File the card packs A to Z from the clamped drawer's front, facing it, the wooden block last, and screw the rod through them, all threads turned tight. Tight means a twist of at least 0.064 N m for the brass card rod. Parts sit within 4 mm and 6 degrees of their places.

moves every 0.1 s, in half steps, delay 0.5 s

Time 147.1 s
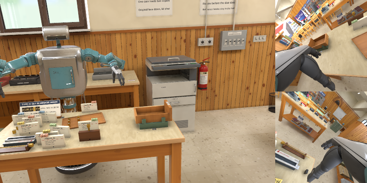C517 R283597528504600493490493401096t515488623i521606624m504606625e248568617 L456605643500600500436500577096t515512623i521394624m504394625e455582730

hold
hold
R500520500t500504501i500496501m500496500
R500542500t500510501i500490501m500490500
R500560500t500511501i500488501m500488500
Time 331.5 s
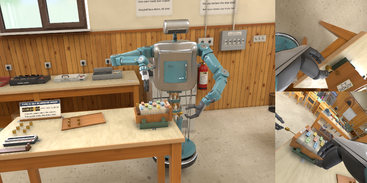C517 R513610601502600500496500400018t515530624i521563626m504563625e454563671 L580646573400500490500400492036t515478624i524428626m506428625e661599638

L480500499499500502500t500497500i500502500m500502500
Lt500500501
L500500500500500500500t500498500i500501500
Lt500495499i500502499m500503499
Lt500496500i500505500m500504500
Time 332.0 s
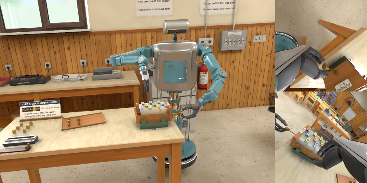C517 R513610601502600500496500400018t515530624i521563626m504563625e454563671 L573646573400500491500400492030t515475624i524431625m506430625e657599637

Lt500496500i500504500m500504500
Lm500504501
Lt500497500i500504500m500504500
Lt500496500i500504500m500505500
Lt500501500i500505500m500505500
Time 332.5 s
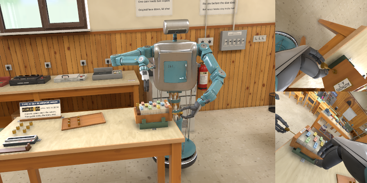C517 R513610601502600500496500400018t515530624i521563626m504563625e454563671 L572646573400500491501400492023t515472624i524433625m506433625e655600636

Li500499500m500505500
Lt500496499i499502499m500501499
Lt501490498i499502499m500500499
Lt500492498
Lt500494499
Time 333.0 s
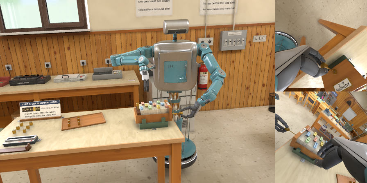C517 R513610601502600500496500400018t515530624i521563626m504563625e454563671 L572646573400500491501400492017t515470625i524438626m506438625e655599636

Lt500496499
Lm500502499
Lt501495499
hold
L496500499
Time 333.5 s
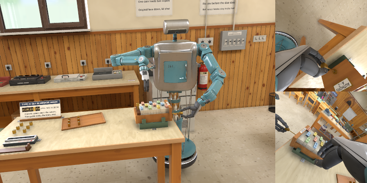C517 R513610601502600500496500400018t515530624i521563626m504563625e454563671 L572646573400500491501400492016t515469624i524438625m506439625e655599636

L488498497
L476496496
L466498495
L460498496
L458500495
L460500496
L462500496
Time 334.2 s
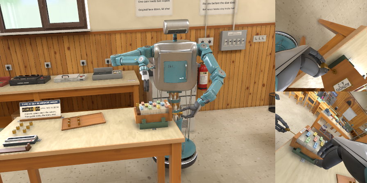C517 R513610601502600500496500400018t515530624i521563626m504563625e454563671 L570646572400500491501400492016t515469624i524438625m506439625e653599636

L468500498
L476500498
L484500498
L488500499
L490500499
